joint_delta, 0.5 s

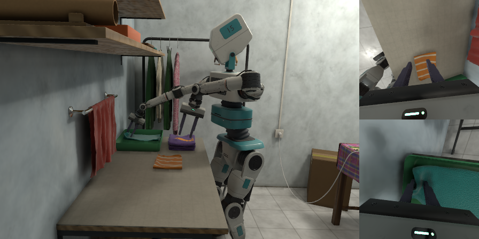R joints 63 55 -88 35 -81 39 88, 579 -643 757, 42 -16 -89, -83 32 -45, 32. L joints 111 53 -114 123 -89 63 136, 421 164 955, 19 -19 -96, 90 -37 25, 50. Torso joints 375. Base. Camera 997 1556 1349, -35 -91 -20, -93 36 3

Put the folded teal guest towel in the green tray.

R532503494501487540503501
